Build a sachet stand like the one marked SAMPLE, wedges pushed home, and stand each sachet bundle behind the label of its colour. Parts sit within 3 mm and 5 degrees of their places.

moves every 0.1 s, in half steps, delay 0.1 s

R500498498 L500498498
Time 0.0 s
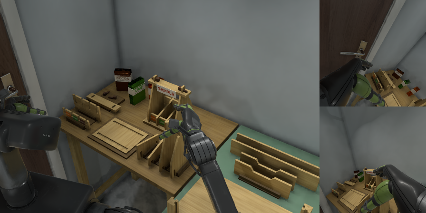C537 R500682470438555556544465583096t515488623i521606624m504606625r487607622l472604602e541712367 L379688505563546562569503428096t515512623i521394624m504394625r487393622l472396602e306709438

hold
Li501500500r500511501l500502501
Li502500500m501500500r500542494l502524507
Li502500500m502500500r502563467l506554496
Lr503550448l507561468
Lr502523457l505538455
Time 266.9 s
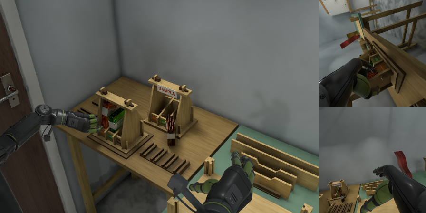C537 R524647383482555582584465542096t515488623i521606624m504606625r487607622l472604602e499677275 L422737539556542572423492564019t515479624i524426625m506465574r490459566l479461560e354698453

Lm500498498
L502498500
L502498502
L502498502
L502498502
hold
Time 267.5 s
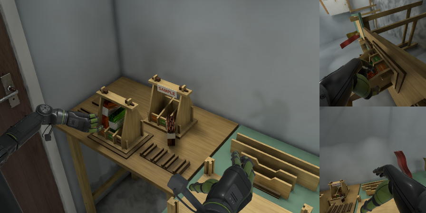C537 R524647383482555582584465542096t515488623i521606624m504606625r487607622l472604602e499677275 L422737539556542572423492564019t515479624i524426625m506464572r490459566l479461560e355698453

hold
hold
L497498497
hold
L497498495
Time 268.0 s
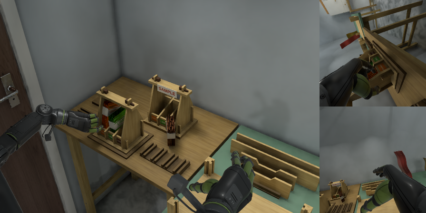C537 R524647383482555582584465542096t515488623i521606624m504606625r487607622l472604602e499677275 L422737539556542572423492564019t515479624i524427625m506464572r490459566l479461560e355698453

L494498493
L491496488
L485492481
L480488474
L479484472
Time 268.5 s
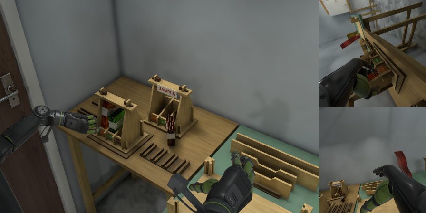C537 R524647384482555582584465542096t515488623i521606624m504606625r487607622l472604602e499677275 L420736536556542572423492564019t515479624i524426626m506464572r490459566l479461560e352699451

L485488481
L494494491
hold
L500498498
hold
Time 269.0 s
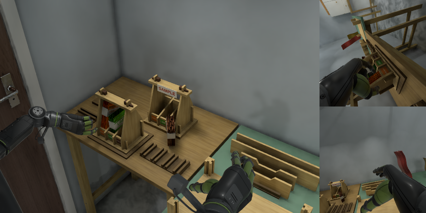C537 R524647383482555582584465542096t515488623i521606624m504606625r487607622l472604602e499677275 L418735533556542572423492564019t515479624i524426626m506464572r490459566l479461560e347700447

hold
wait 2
L507476494494498501500t500503500i500497500m500484539e485488507
L517452486486498501500m501465551
L530426479476498503500
L543414472470498505500m501472516
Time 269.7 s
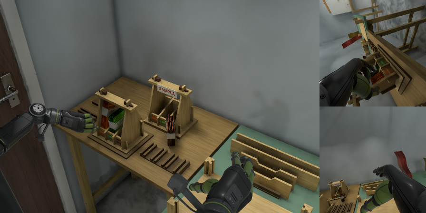C537 R524647384482555582584465542096t515488623i521606624m504606625r487607622l472604602e499677275 L419730531555545570423495563028t515481624i524424626m505452608r490459566l479461560e344698448

L553408470471496506500m500488505
L558414467471494506500
L566416465473492506500m500498501
L572422464475490506500
L576430463479488505500
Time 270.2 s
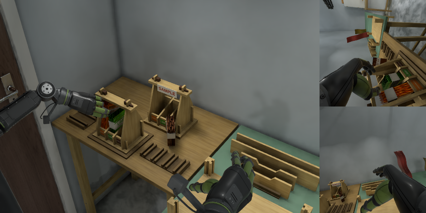C537 R524647384482555582584465542096t515488623i521606624m504606625r487607622l472604602e499677275 L434708523549565558420507559044t515482624i524424626m506424626r490459566l479461560e343687459

L580436462480488504500
L586444463483488506500
L592450461487486505500
L594460461491484506500
L596470460495482505500
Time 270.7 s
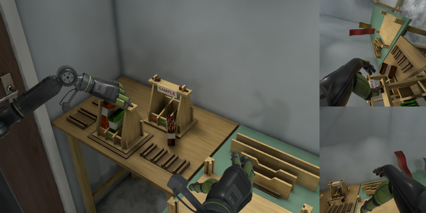C537 R524647384482555582584465542096t515488623i521606624m504606625r487607622l472604602e499677275 L457693513538577551413511548044t515483624i524424626m506424626r490459566l479461560e358681468

L600480461499482504500
L602490461503480505500
L600504463511478506500
L599518466517476504500
L588532472523476503500
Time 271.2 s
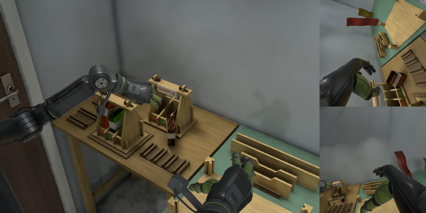C537 R525647383482555582584465542096t515488623i521606624m504606625r487607622l472604602e498676275 L484690504524578557405505532044t515483624i524423626m506423626r490459566l479461560e385682469

L573544478529478504500
L558556485533480501500
L543562490533482501500
L526568496535484500500
L515570503536486498500
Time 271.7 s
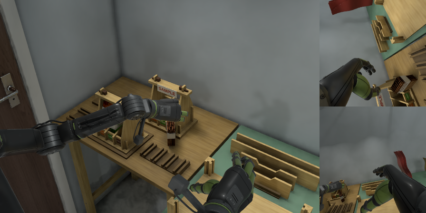C537 R525647383482555582584465542096t515488623i521606624m504606625r487607622l472604602e498676275 L503701499508561579401497512044t515483624i524423626m506423626r490459566l479461560e404688458

L506576507536488498500
L498576511536490498500
L488578513536492498500
L481576515534492499500
L481564515531494499500
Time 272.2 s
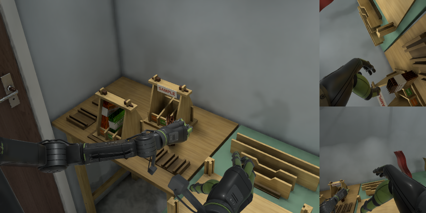C537 R525647383482555582584465542096t515488623i521606624m504606625r487607622l472604602e498676275 L505719502498532595400498499044t515483624i524423626m506423626r490459566l479461560e407697447

L484548512524496499500
L487526507
L492508502504500499500
hold
hold
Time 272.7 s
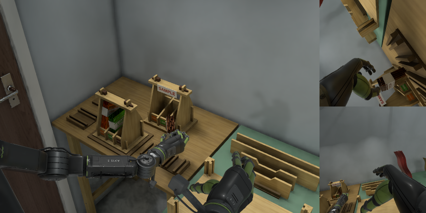C537 R525647383482555582584465542096t515488623i521606624m504606625r487607622l472604602e498676275 L502730504495516599400499495044t515483624i524423626m506423626r490459566l479461560e408699443

hold
hold
hold
L497496503
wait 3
L496502511
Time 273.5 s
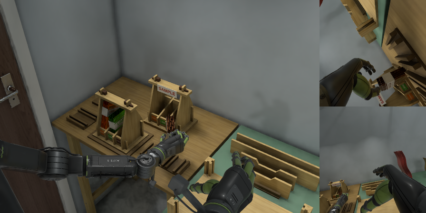C537 R525647383482555582584465542096t515488623i521606624m504606625r487607622l472604602e498677275 L502730504495516599400499495044t515483624i524423626m506423625r490459566l479461560e408699443

L495506524498502500500
L493506532
L493504532
L494502530
L495500526
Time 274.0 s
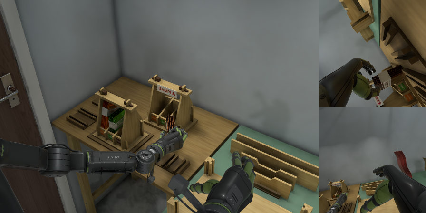C537 R525647383482555582584465542096t515488623i521606624m504606625r487607622l472604602e498677275 L501732511496516599400499496044t515483624i524423626m506423626r490459566l479461560e409697445

L495500515
L497500507
hold
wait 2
Lt500495500i500505500m500505500
hold
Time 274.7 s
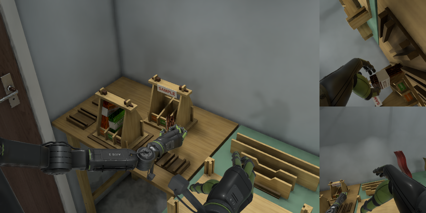C537 R525647383482555582584465542096t515488623i521606624m504606625r487607622l472604602e498676275 L501732514496516599400498496044t515483624i524423626m506423626r490459566l479461560e411696445

Li500505500m500505500
Lt500496500i500506500m500505500
Li500506500m500505500
Lt500497500i500506500m500505500
Lt500501500i500500499m500506500
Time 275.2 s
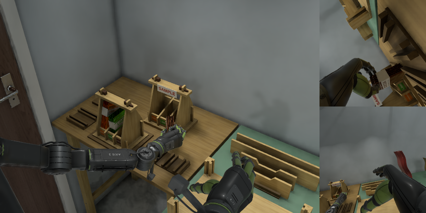C537 R525647383482555582584465542096t515488623i521606624m504606625r487607622l472604602e498676275 L501732514496516599400498496031t515477624i524431626m506432626r490459566l479461560e411696445

Lt500499500i500503500m500501500
Lt500490498i499506498m500503498r500500499l500500499
Lt501481496i499510498m500506497r500500497l501500497
Lt502476494i499512497m500509496
Lr500500497l501499497
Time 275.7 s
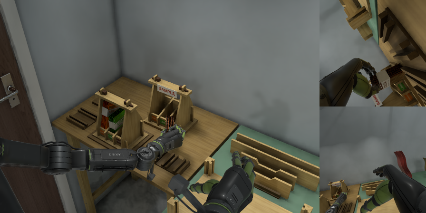C537 R525647383482555582584465542096t515488623i521606624m504606625r487607622l472604602e498676275 L501732514496516599400499496028t515477624i524433625m506434625r490459564l479461558e411696445

Li498513497m499510497r500500497l501500497
Li498513496m499510496l500500498
Lr500500497l500500498
hold
Lr500499497l500499498
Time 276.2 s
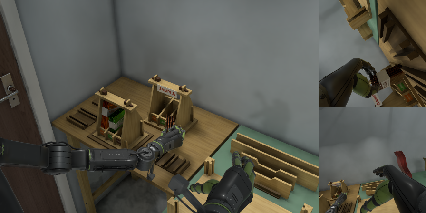C537 R525647383482555582584465542096t515488623i521606624m504606625r487607622l472604602e498676275 L501732514496516599400499496027t515476625i524434626m506435625r490459560l479461554e411696445

hold
L495492497
L495482489m500509497r499499498l500499499
L494474483
L493470479
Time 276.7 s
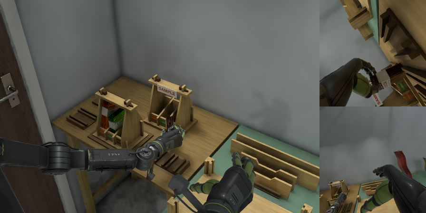C537 R525647383482555582584465542096t515488623i521606624m504606625r487607622l472604602e498677275 L501731513496517599400499496027t515476625i524434626m506435625r490458557l479460552e409696446

L493470479
L496472480
L495480487
L497486495
L498494498
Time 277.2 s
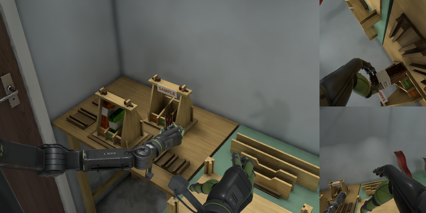C537 R525647383482555582584465542096t515488623i521606624m504606625r487607622l472604602e498676275 L500724508496516599400499496027t515476625i524434626m507434625r490458556l478459551e405699446

hold
hold
hold
L485482487498504500500
L467468472494508501500
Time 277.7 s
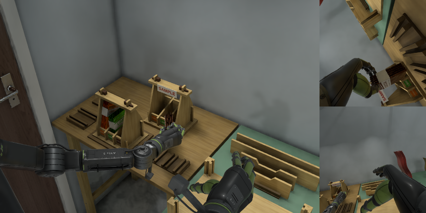C537 R525647383482555582584465542096t515488623i521606624m504606625r487607622l472604602e498676275 L500723507496517599400498497027t515476625i524434626m507434625r490458556l478459552e405699446

L444456461492512502500t503477493r500499500l500499499
L429450456490514502500e407504533
L417452459490516502500e398492539
L412458462492516502500e396484537
L405464470492516502500
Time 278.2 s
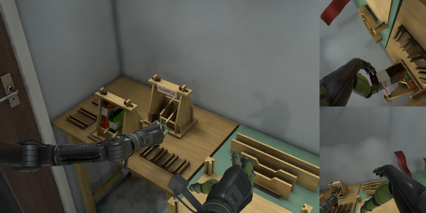C537 R525647383482555582584465542096t515488623i521606624m504606625r487607622l472604602e498676275 L484712497509524597401497510027t515476624i525433626m507434626r490457556l478458551e383700453

L401470477492516502500
L398474482492518502500
L395478486494518501500
L392482495494518499500
L398488502496518499500
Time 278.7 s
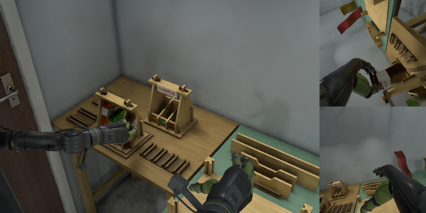C537 R525647383482555582584465542096t515488623i521606624m504606625r487607622l472604602e498677275 L458705491525531592404497527027t516476624i525433626m507434626r490457556l478458551e351688461

L415492506498518500500
L435496510498516500500e437398510
L442498515498512498500e453400508
L448500516500512498500e466410505
L462506521500516498500e480432502
